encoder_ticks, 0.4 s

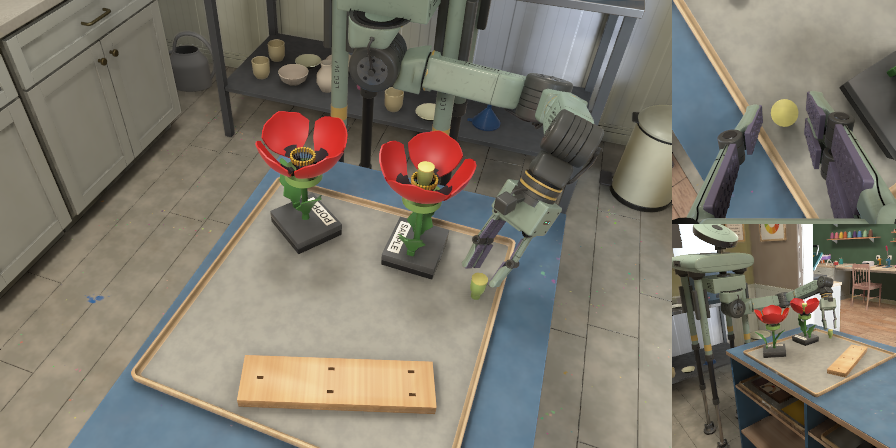R joints -95 85 67 94 76 88 33, 663 344 75, 42 -28 -86, -55 -83 0, 40. Torso joints 609. Base. Camera 1371 354 816, -67 -27 -70, -37 93 0
971,3016,2815,3113,2916,3046,2423,40,609,0,0,2048

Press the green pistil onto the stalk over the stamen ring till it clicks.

977,3007,2830,3121,2931,3032,2415,40,609,0,0,2048
